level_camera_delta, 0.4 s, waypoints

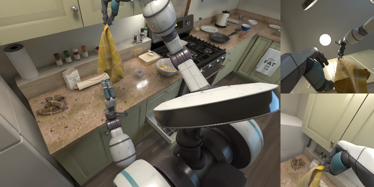R -156 277 797, -29 96 0, -84 -25 48, 0, tips 19 49 154, 30 63 155, 6 62 155. L -175 589 652, -35 -50 79, -15 87 47, 62, tips 21 -17 153, 30 -99 154, 6 -99 154. Base. Camera 1796, 3 71 71, 100 -4 0

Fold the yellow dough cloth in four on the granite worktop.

R500492500500500500501t507537483i498475488m501488494 L512497509508494509501t500500500i500500500 B500500500
